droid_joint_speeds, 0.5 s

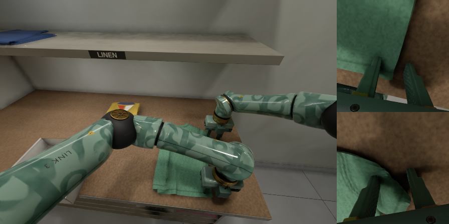R joints 103 20 -122 66 -91 71 -160, 600 -165 14, 0 5 -100, 0 -100 -5, 40. L joints 89 -13 -103 83 111 -98 129, 363 -124 14, 1 7 -100, 1 -100 -7, 33. Torso joints 271. Base. Head 6 40. Camera 178 8 516, 76 7 -65, 10 -100 0

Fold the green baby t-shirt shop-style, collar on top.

[-0.01, -0.03, 0.01, -0.05, 0.02, 0.02, -0.03, 0.73, 0.00, 0.02, 0.00, 0.02, -0.01, 0.01, 0.00, 0.77, -0.001, 0.000, 0.000, 0.000, 0.00, 0.00]
